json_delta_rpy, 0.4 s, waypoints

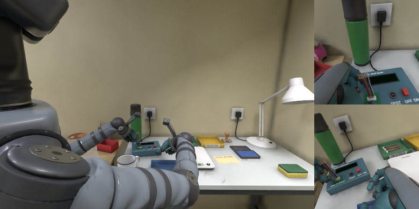R 557 114 93, -30 68 -67, 94 35 -6, 14, tips 17 26 107, 17 68 108, 6 43 74, -10 40 66, -21 39 60. L 558 280 81, 48 -22 -85, -43 -90 -1, 17, tips 15 -24 124, 15 -69 125, 6 -43 72, -10 -41 65, -22 -39 59. Camera 54 -381 471, 69 70 -20, 71 -70 0

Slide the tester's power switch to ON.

{"right": {"position": {"x": -0.1, "y": 0.0, "z": 0.1}, "thumb": {"thumb_x": -0.1, "thumb_y": 0.0, "thumb_z": 0.0}, "index": {"index_x": 0.0, "index_y": 0.0, "index_z": -0.1}, "middle": {"middle_x": 0.0, "middle_y": 0.0, "middle_z": 0.1}, "ring": {"ring_x": -0.1, "ring_y": -0.1, "ring_z": -0.5}, "little": {"little_x": 0.2, "little_y": -0.1, "little_z": 0.0}}, "left": {"position": {"x": -30.1, "y": 13.2, "z": 71.7}, "rotation": {"roll": 1.4, "pitch": 0.2, "yaw": -1.9}, "thumb": {"thumb_x": 0.1, "thumb_y": 0.1, "thumb_z": 0.0}, "index": {"index_x": -0.1, "index_y": 0.3, "index_z": -0.1}, "middle": {"middle_x": 0.0, "middle_y": 0.0, "middle_z": 2.2}, "ring": {"ring_x": 0.0, "ring_y": 0.1, "ring_z": 1.2}, "little": {"little_x": 0.7, "little_y": -0.7, "little_z": -0.3}}}
